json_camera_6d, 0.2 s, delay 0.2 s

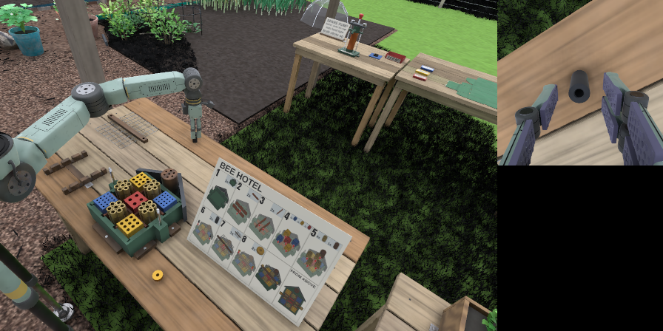R -241 -155 1243, -10 72 68, 36 67 -65, 46. Base. Camera 821, 10 -72 -68
{"arm": {"position": [-0.241, -0.155, 1.243], "rotation": [0.929, -0.178, 0.323, 0.355, 0.668, -0.654], "gripper": 0.046}, "base": [0.000, 0.000, 0.000]}

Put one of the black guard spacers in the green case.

{"arm": {"position": [-0.242, -0.145, 1.252], "rotation": [0.929, -0.179, 0.323, 0.356, 0.668, -0.654], "gripper": 0.046}, "base": [0.000, 0.000, 0.000]}
